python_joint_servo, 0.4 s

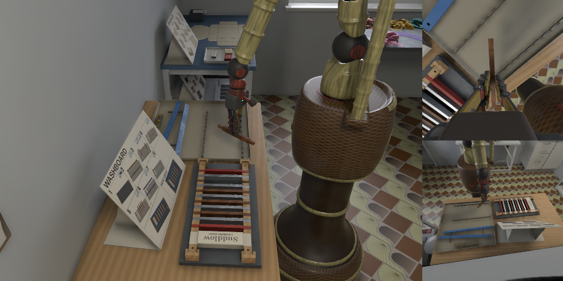R joints -25 9 45 105 -4 21 54, 419 178 119, 0 -2 -100, -44 -90 2, 11. Torso joints 322. Base. Camera 154 1376 950, 24 -77 -59, -96 -29 -1
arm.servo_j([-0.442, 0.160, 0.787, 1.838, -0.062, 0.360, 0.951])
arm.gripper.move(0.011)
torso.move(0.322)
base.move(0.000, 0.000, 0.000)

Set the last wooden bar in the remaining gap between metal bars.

arm.servo_j([-0.673, 0.270, 0.734, 1.695, -0.015, 0.440, 0.696])
arm.gripper.move(0.000)
